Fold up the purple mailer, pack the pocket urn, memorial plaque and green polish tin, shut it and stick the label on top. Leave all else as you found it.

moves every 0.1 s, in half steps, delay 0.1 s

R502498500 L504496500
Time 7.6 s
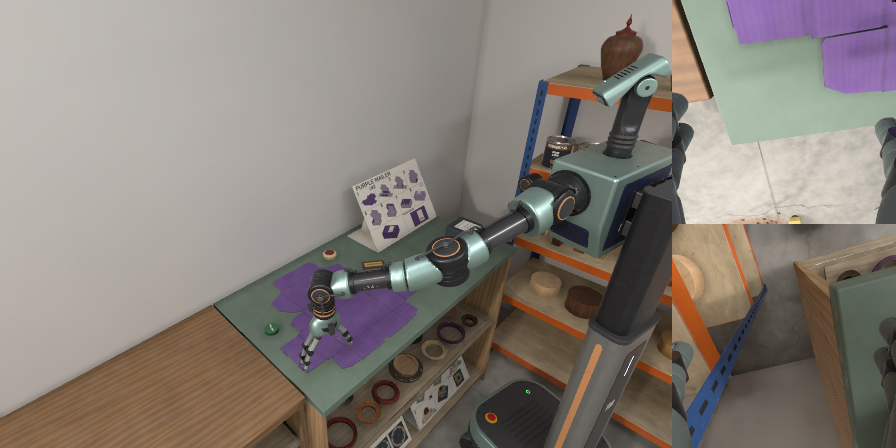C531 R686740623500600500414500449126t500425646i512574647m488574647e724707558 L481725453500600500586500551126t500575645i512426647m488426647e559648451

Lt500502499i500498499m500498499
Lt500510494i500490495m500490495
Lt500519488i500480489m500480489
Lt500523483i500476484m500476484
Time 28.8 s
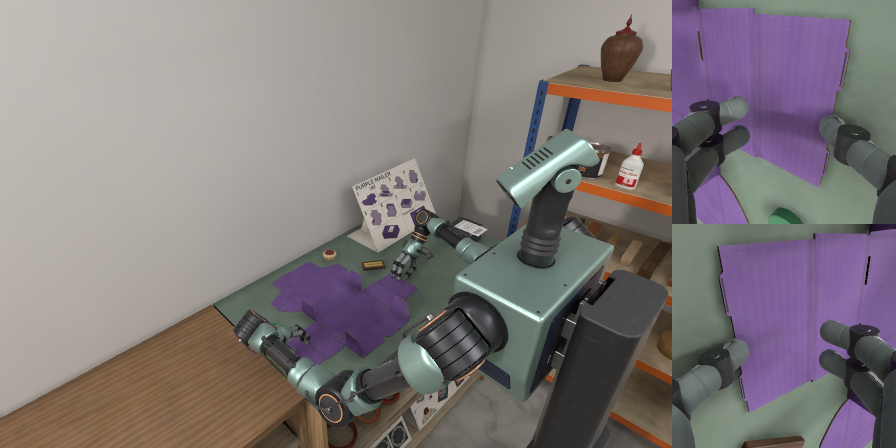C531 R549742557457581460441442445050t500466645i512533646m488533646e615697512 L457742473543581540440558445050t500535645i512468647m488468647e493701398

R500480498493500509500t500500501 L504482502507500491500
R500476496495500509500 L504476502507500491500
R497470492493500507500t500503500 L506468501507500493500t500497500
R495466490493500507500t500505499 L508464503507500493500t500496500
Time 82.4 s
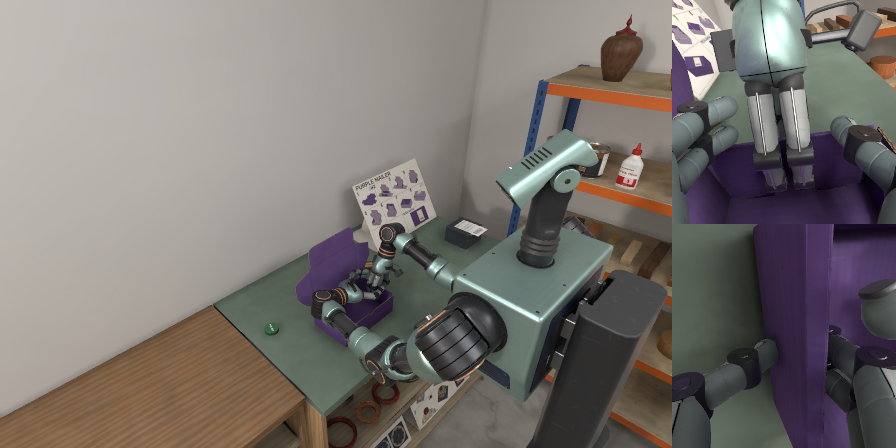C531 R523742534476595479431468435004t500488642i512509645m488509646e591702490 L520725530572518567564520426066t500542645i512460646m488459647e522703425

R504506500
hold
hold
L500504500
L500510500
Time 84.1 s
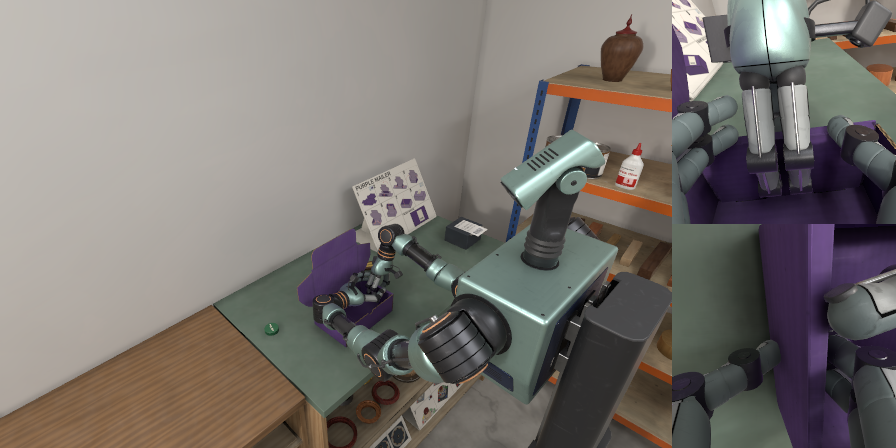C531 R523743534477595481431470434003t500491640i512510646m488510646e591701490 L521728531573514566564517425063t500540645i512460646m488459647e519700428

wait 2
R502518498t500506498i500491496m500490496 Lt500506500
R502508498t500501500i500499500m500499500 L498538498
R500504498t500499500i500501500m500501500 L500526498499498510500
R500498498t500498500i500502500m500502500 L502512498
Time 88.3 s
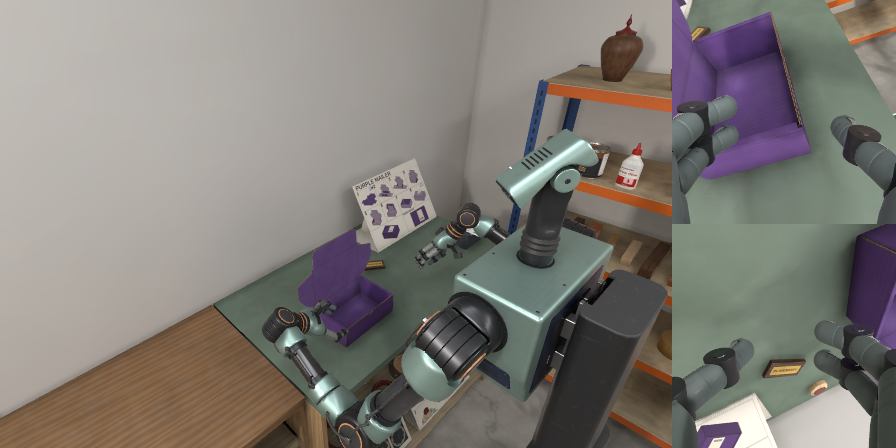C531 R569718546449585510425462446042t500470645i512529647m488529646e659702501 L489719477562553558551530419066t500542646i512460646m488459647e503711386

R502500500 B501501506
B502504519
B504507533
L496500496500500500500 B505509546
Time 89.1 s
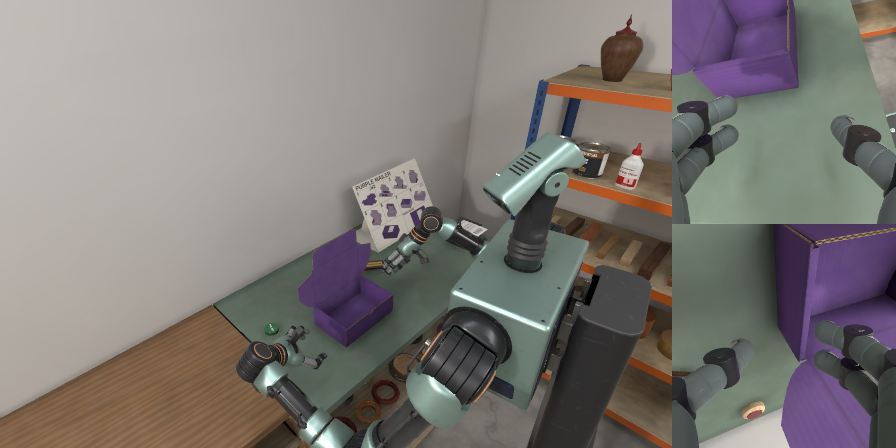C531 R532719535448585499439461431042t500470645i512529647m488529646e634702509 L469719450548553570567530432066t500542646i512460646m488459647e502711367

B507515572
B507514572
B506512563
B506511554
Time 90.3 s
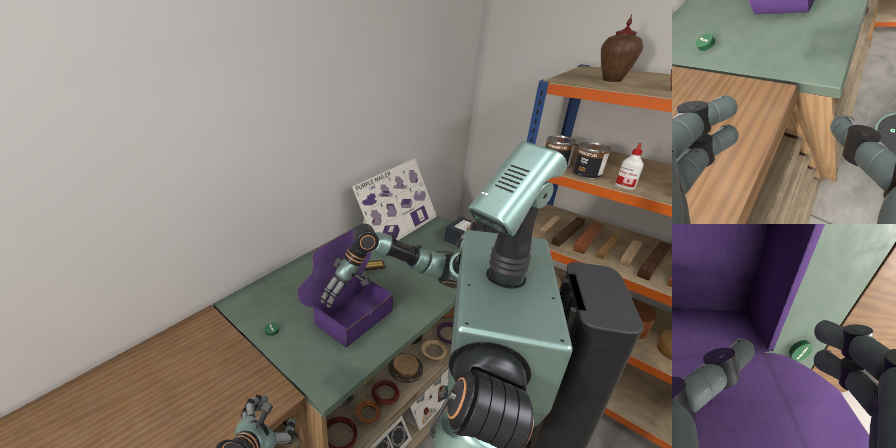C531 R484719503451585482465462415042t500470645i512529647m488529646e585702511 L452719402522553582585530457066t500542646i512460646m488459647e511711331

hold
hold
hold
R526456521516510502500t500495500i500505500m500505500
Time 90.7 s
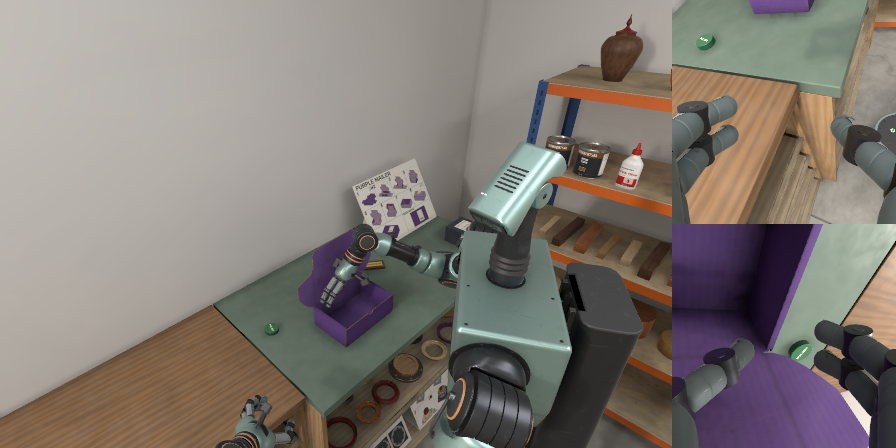C531 R484719502451585482465462415042t500470645i512529647m488529646e584702510 L451719402523553582585530457066t500542646i512460646m488459647e511711331

R549412541530522503500t500486500i500513500m500513500
R559394542537524504500t500480500i500520500m500520500
R558392536534522502500
R550390537530518499500
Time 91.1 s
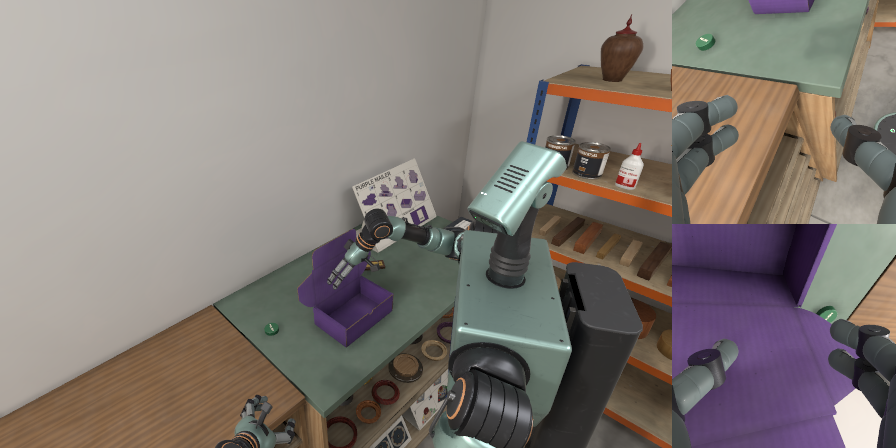C531 R493701510448585507453479414072t500455646i512544647m488544647e592688524 L452719402523553582585530457066t500542646i512460646m488459647e511711331

R539388546524514497500
R525396560513512495500
R514404575506516495500
R500426593511528507500
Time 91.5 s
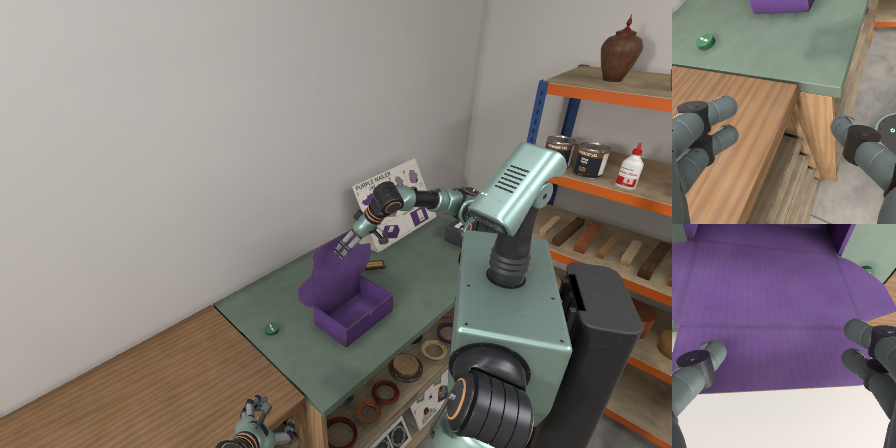C531 R500678522453584526443493418083t500449645i512550647m488550646e597657537 L451719402523553582585530457066t500542646i512460646m488459647e511711331

R491456604520536516500
R484496608526530515500
R480530609525514505500
R479554605511492493500
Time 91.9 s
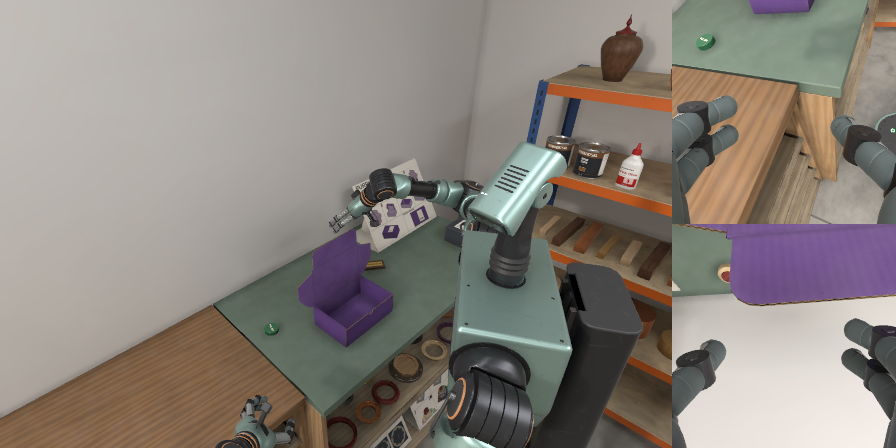C531 R497672545454575546428498431083t500449645i512550647m488550646e597652538 L451719402523553582585530457066t500542646i512460646m488459647e511711331

R483564600494474481500
R486572596486470481500
R486582590483476490500
R487592588488492497500
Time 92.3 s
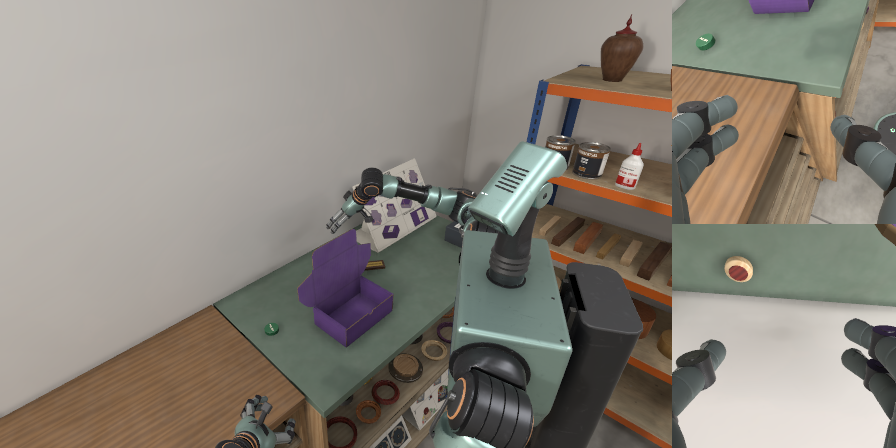C531 R493686567456582535440502420083t500449645i512550647m488550646e596659536 L452719402522553582585530457066t500542646i512460646m488459647e511711331

R489598580494506503500
R486600574499512508500
R481600570501510512500
R478602571502502516500
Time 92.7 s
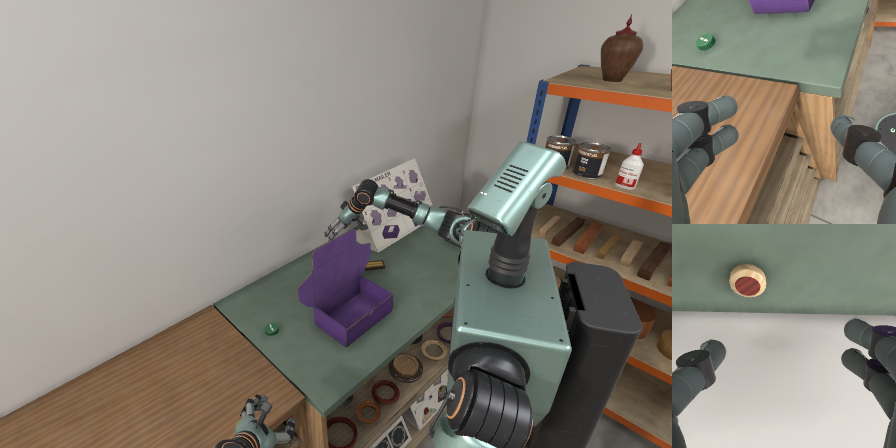C531 R490708584454583532437495422083t500449645i512550647m488550646e588674532 L451719402522553582585530457066t500542646i512460646m488459647e511711331

R476598571504496522500
R480594571509494523500
R489586564512496521500
R495566547510498517500
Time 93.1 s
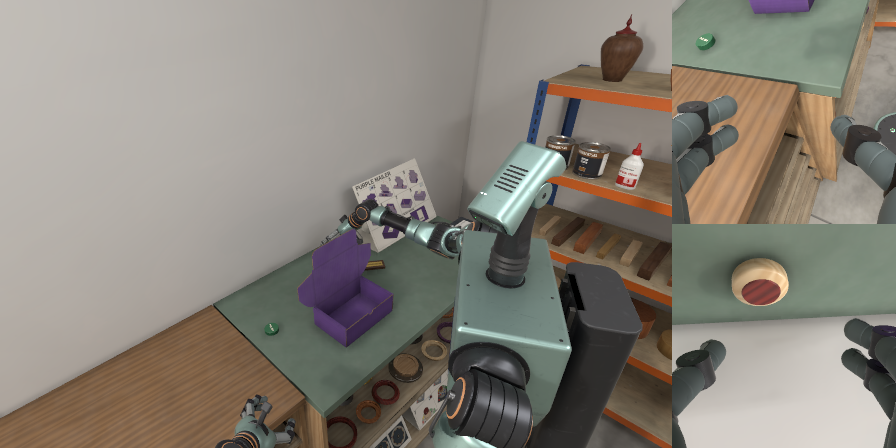C531 R485729600442574533441489420083t500449645i512550647m488550646e579684527 L451719402522553582585530457066t500542646i512460646m488459647e511711331

R498532522507500509500
hold
hold
hold
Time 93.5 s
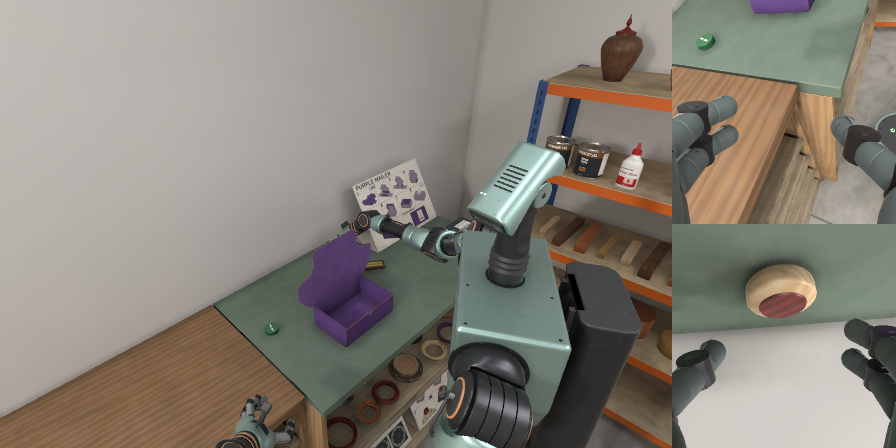C531 R484735605437569535442489419083t500449645i512550647m488550646e573686525 L451719402523553582585530457066t500542646i512460646m488459647e511711331

hold
R500496498
hold
hold
hold
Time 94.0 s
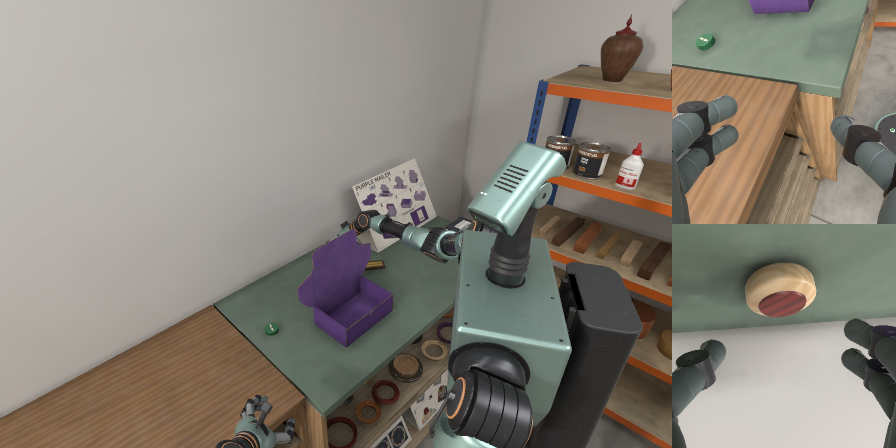C531 R484735605437569536442489419083t500449645i512550647m488550646e573686525 L451719402523553582585530457066t500542646i512460646m488459647e511711331

R490518505
R479540510
R478544504
R492532499
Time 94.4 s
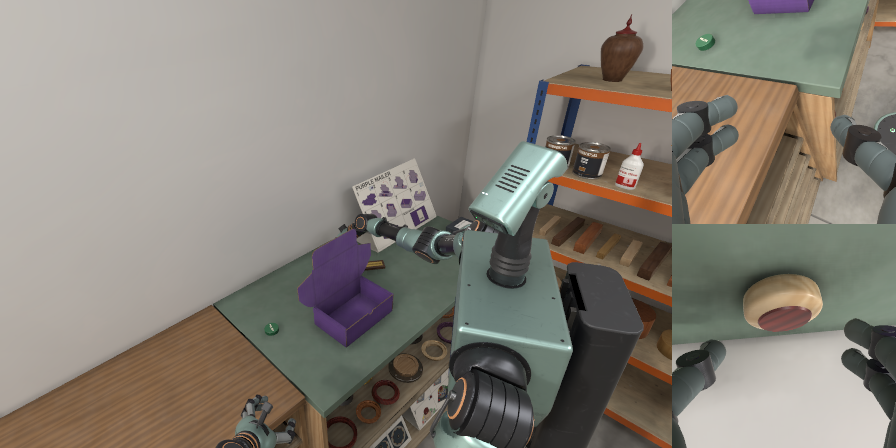C531 R481741607437569535442488419083t500449645i512550647m488550646e566685524 L452719402522553582585530457066t500542646i512460646m488459647e511711331

R502516498
hold
hold
hold
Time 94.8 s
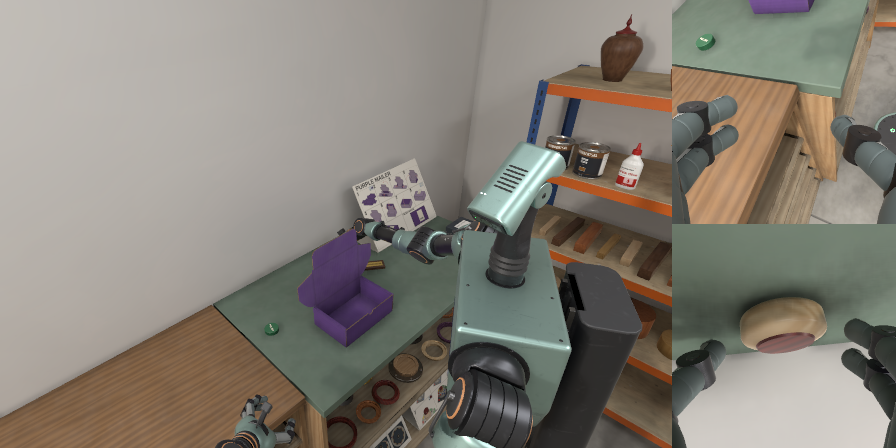C531 R481745607437569536442489419083t500449645i512550647m488550646e562685523 L452719402522553582585530457066t500542646i512460646m488459647e511711331

R500498498t500506500i500496500m500495500
R500502498t500514500i500488500m500488500
R502502498i500488500m500488500
R504502496t500508500i500488500m500488500
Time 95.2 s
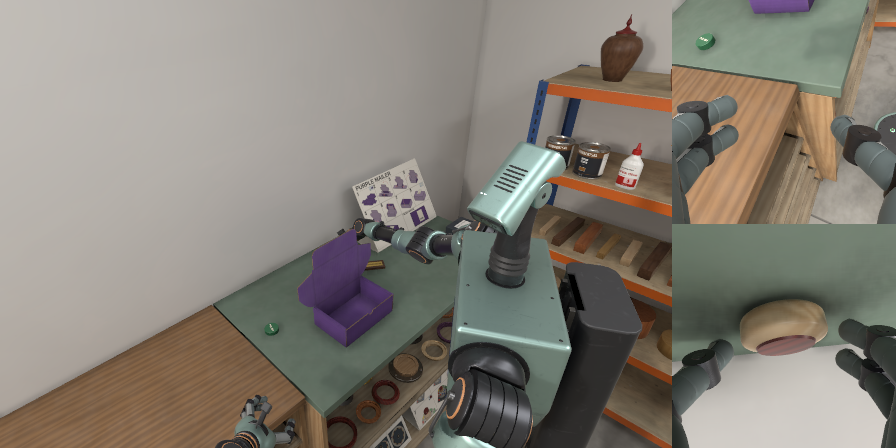C531 R480745607437569536442489419068t500458646i512543647m488543646e561684523 L451719402523553582585530457066t500542646i512460646m488459647e511711331

Rt500504500i500490500m500490500
Rt500504500i500495500m500495500
R502496498t500505500i500495500m500496500
Rt500503500i500498500m500499500
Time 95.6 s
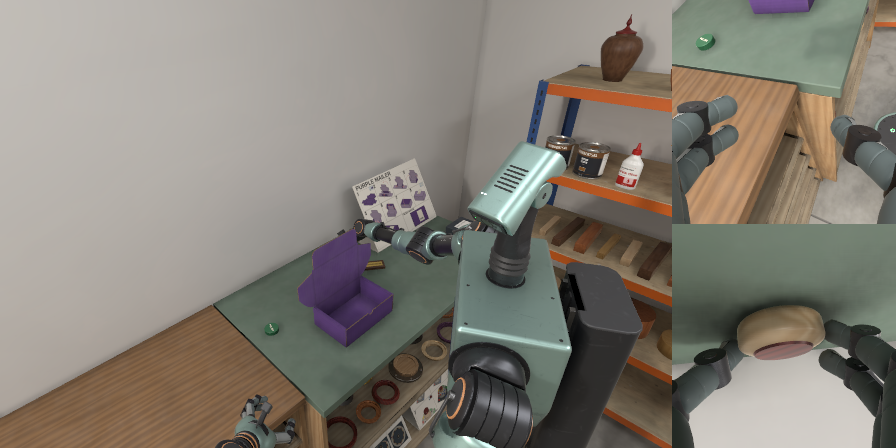C531 R481746607437569536442489420053t500464646i512534647m488533646e561684523 L452719402523553582585530457066t500542646i512460646m488459647e511711331

R502494498t500507498i500493498m500495499
Rt500512497i500489497m500492498
R502492498t500512497m500492498
R502488498t500513498i500486498m500493499
R502480498t500511498i500485498
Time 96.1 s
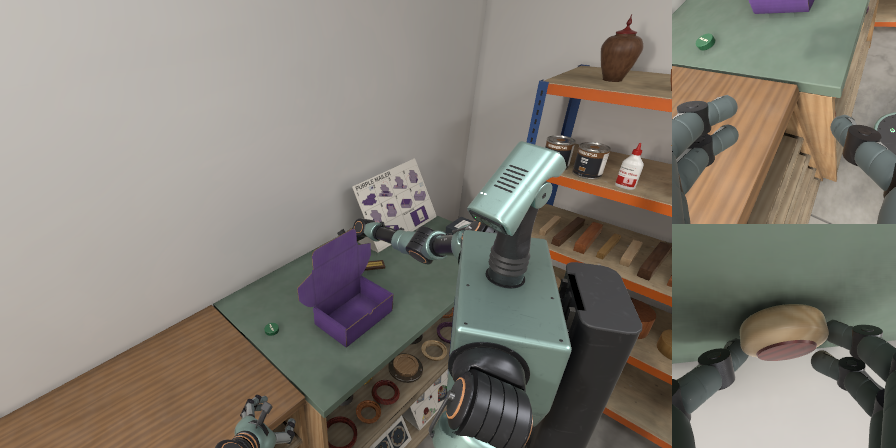C531 R480745607437569536442489419046t500467645i512535646m488526645e561684523 L451719402523553582585530457066t500542646i512460646m488459647e511711331

R504474496t500509498i500487498
R504462496t500507499m500501501
R502458496t500505500i500489499m500502501
R502468498t500504500m500503501
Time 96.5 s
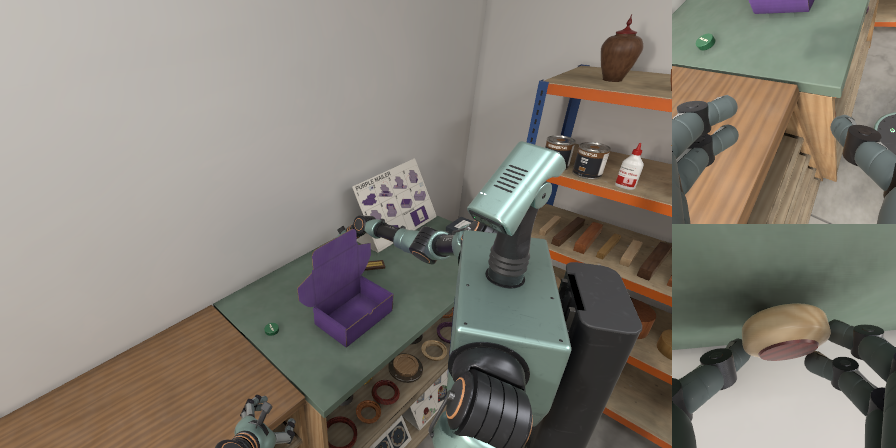C531 R481741607438569536442489420044t500468645i512536647m488522645e565685523 L451719402523553582585530457066t500542646i512460646m488459647e511711331

Rt500504499i500490499m500503500
Rt500504499i500492499m500503500
Rt500504499
R499488494500498502500t500505499i500490498
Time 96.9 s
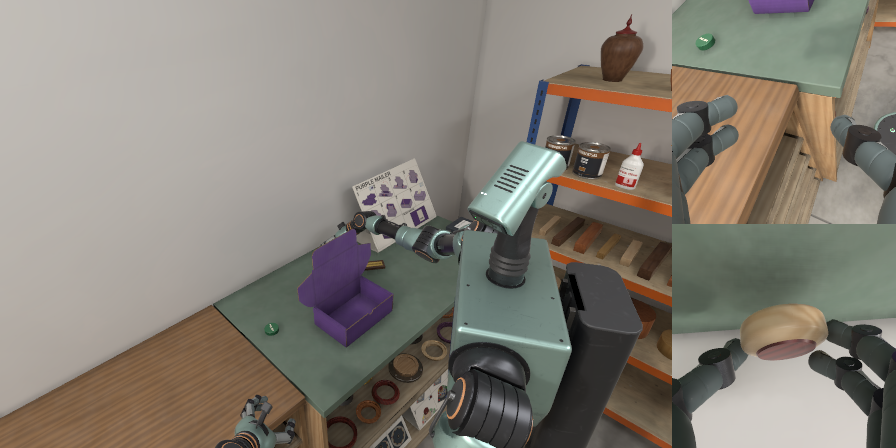C531 R481737607438569536442489420047t500466645i512535647m488526645e567685524 L451719402523553582585530457066t500542646i512460646m488459647e511711331

R493448475498486504500t500507499i500489498m500499500
R489406453498474504500t500508499
R489388435500468504500m500498500
R488390425500466502500
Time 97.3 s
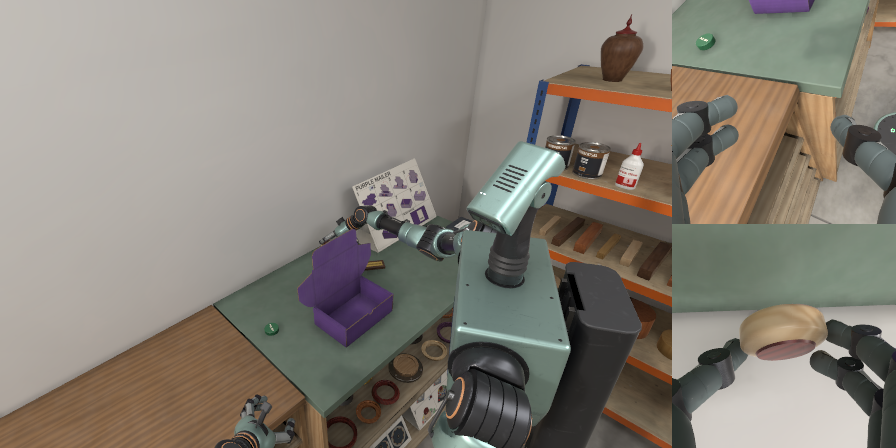C531 R479727602433568529450487415047t500466645i512535647m488526646e572684526 L451719402523553582585530457066t500542646i512460646m488459647e511711331

R490396423500468502500t500507499i500490499
R491398420502468502500
R493396418504468504500t500506499i500491499m500501500
R497396418504468504500t500505499i500491499m500502500
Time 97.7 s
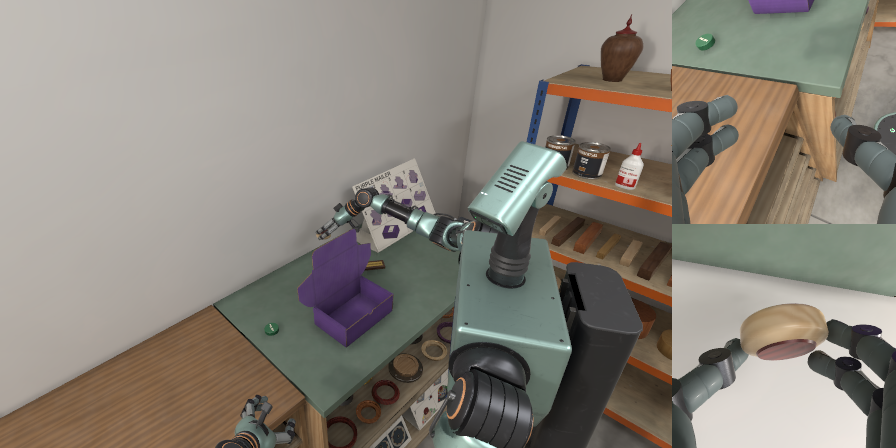C531 R476705586427567514471488405046t500466646i512535647m488525645e582678530 L451719402523553582585530457066t500542646i512460646m488459647e511711331

R501400415505470506500t500504499i500492499
R500402411505470508500
R498408406503468512500t500505499i500490498
R495418402502468514500t500507499i500489498m500499500
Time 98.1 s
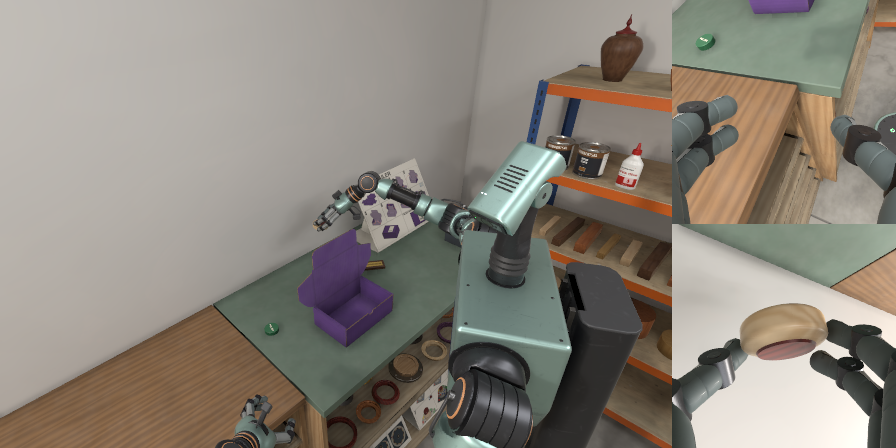C531 R475684568423564500493491401048t500466645i512535647m488526646e589668534 L452719402523553582585530457066t500542646i512460646m488459647e511711331

R495432396500468516500
R492442388498466518500t500508499
R493454382494468521500
R495466378492468521500t500507499i500490499
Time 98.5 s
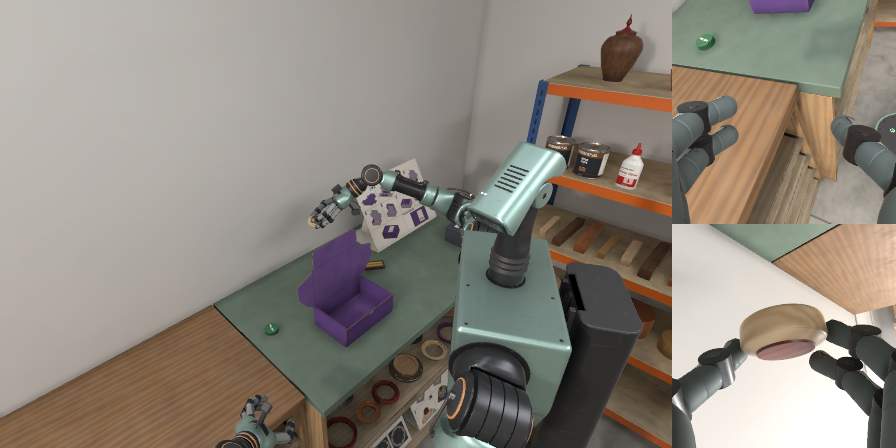C531 R473669545419555481518493402047t500466645i512535647m488526646e594661536 L452719402523553582585530457066t500542646i512460646m488459647e511711331

R503480375492468521500t500506499i500491499
R507490375494468519500
R517504375496470515500
R525520377497470512500t500505499m500501500
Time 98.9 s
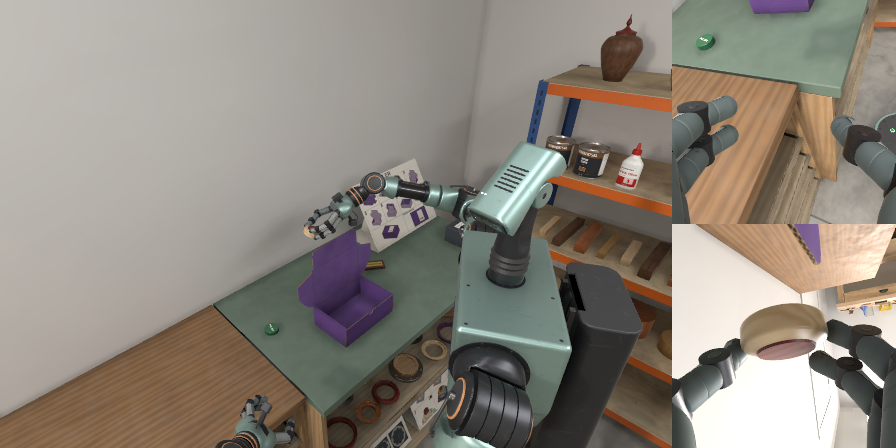C531 R472664518419542460541492409047t500466646i512535647m488525645e597658537 L451719402523553582585530457066t500542646i512460646m488459647e511711331

R534540390503472508500
R540560403504476504500
R541584429506484499500i500490498
R538602462506492495500
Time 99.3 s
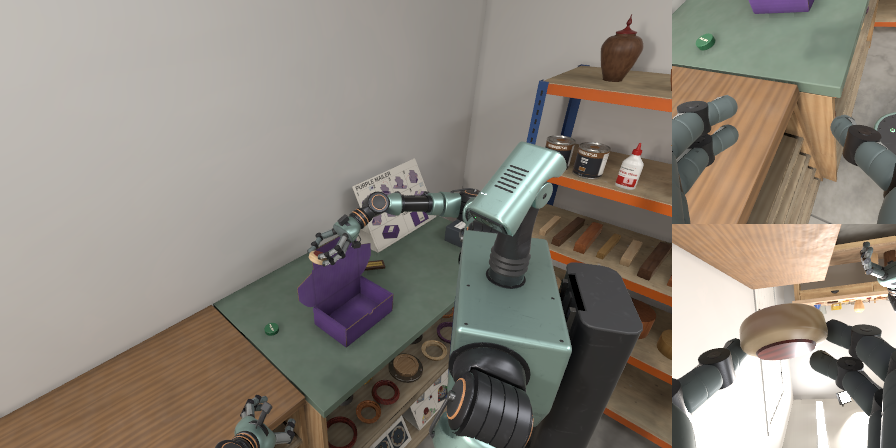C531 R479673494426538444559496419047t500466646i512535647m488526646e601658536 L451719402523553582585530457066t500542646i512460646m488459647e511711331

R535616492507500489500
R530616517508508485500t500507499m500499500
R526614535510512479500
R523602542510514477500
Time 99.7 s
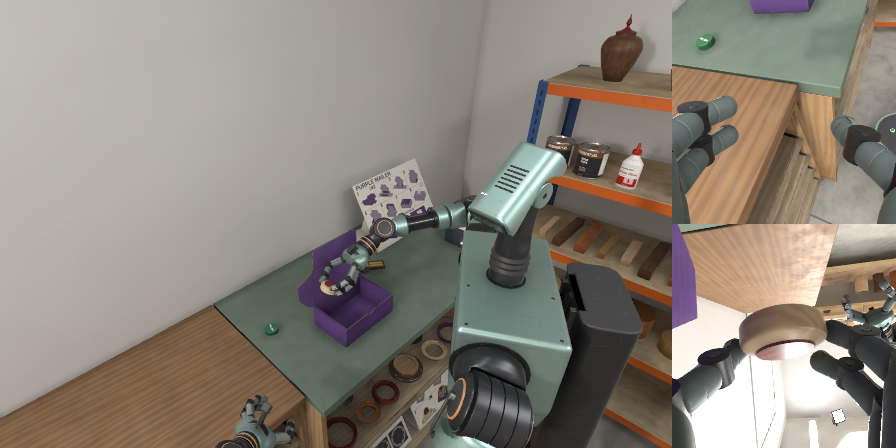C531 R485697491429545446559496419047t500466646i512534647m488526646e605664533 L451719402523553582585530457066t500542646i512460646m488459647e511711331

R515562529506510483500
R507518509
R502500500
hold
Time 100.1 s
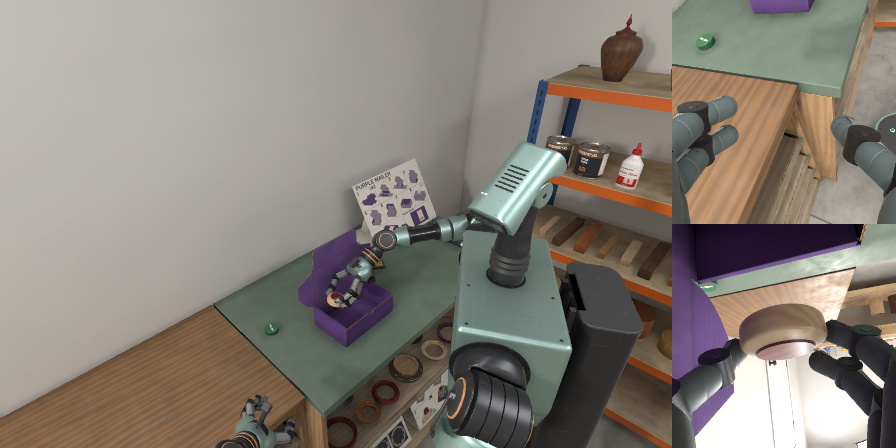C531 R488712497431555452553493415047t500466646i512534647m488525645e607671530 L451719402523553582585530457066t500542646i512460646m488459647e511711331

hold
R504528518504510485500
R506562536507520473500
R506580538505522475500
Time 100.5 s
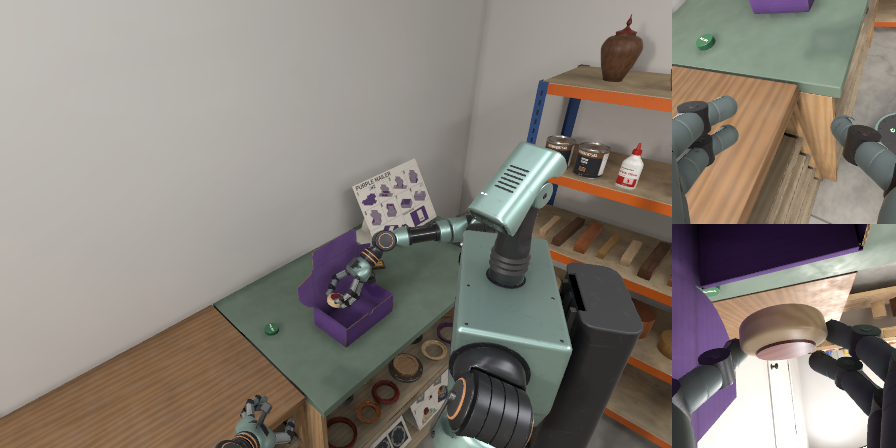C531 R488715498433559455550492414047t500466646i512534647m488525645e607675528 L451719402523553582585530457066t500542646i512460646m488459647e511711331

R505584530506516481500
R504588520505508489500
R503584510
R504568502
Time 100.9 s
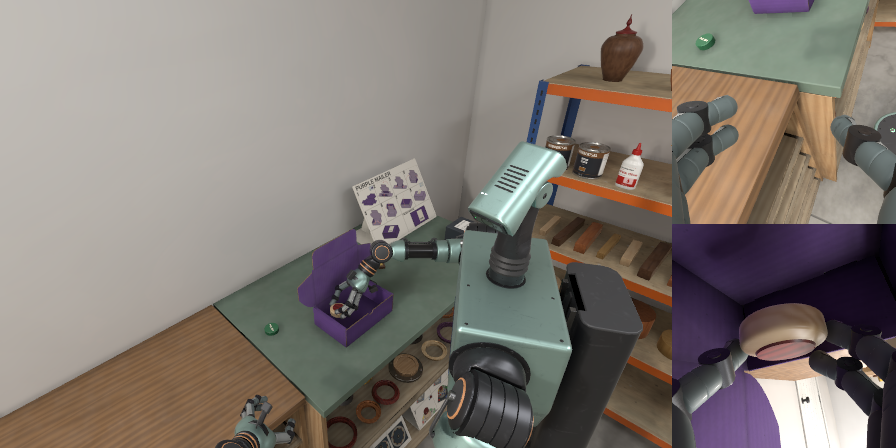C531 R489733505437569465538489408047t500466646i512534647m488525645e605691518 L451719402523553582585530457066t500542646i512460646m488459647e511711331

R504548498500500500500
R502524498
hold
hold
